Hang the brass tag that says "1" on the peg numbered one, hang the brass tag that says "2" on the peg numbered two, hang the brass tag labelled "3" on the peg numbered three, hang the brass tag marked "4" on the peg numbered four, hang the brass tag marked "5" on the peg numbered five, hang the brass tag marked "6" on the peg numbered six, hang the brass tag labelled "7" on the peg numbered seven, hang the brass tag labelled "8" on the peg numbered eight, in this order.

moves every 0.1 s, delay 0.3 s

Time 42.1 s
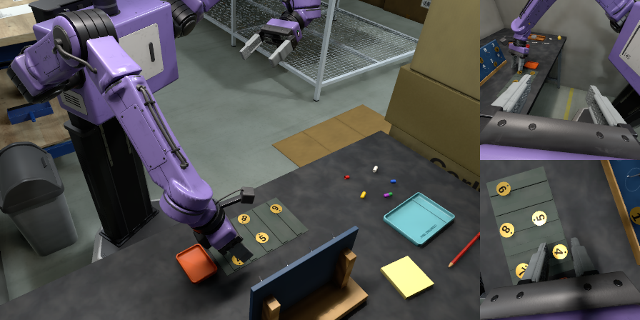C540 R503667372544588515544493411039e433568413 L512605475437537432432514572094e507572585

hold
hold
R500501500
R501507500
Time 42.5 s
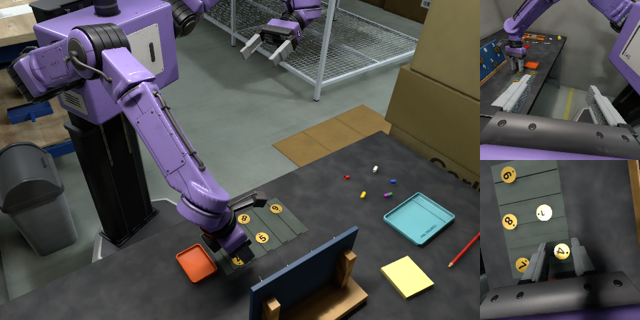C540 R503669373533592521554500416039e436573413 L512605475437537432432514572094e507572585

R501513500
R500514500
R500511500500500500497
R500507500500500500496
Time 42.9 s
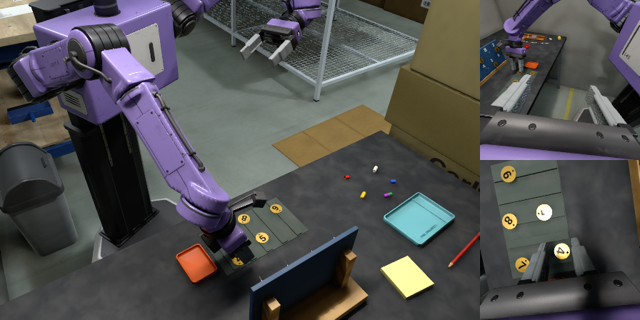C540 R503670373533592521554500416039e436573413 L512605475437537432432514572094e507572585

R500504500
R500502500500500500497
hold
R500501500500500500497
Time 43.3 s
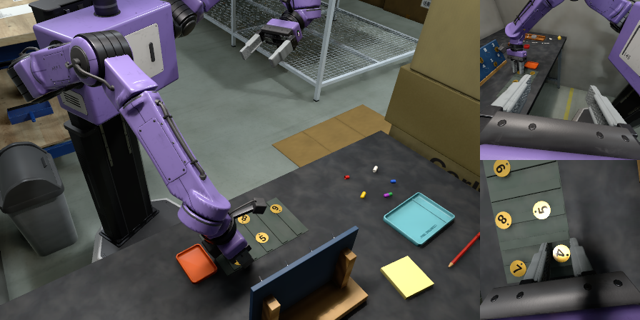C540 R503674373533592521554500416035e437576412 L512605475437537432432514572094e507572585

hold
hold
R500498500
R499495500
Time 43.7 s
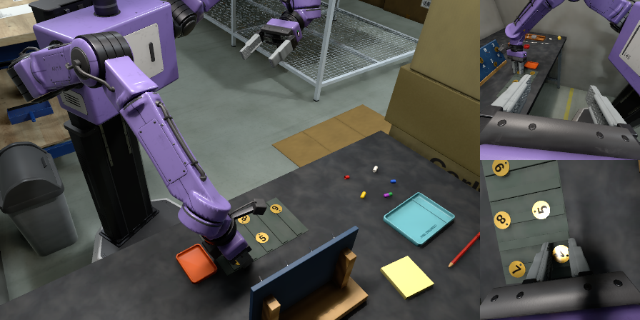C540 R503674373533592521554500416030e437576411 L512605475437537432432514572094e507572585

R497492498501500499500
R494491497502500498500e495494499
R492494496502500497500
R492499495502500497500
R494503496
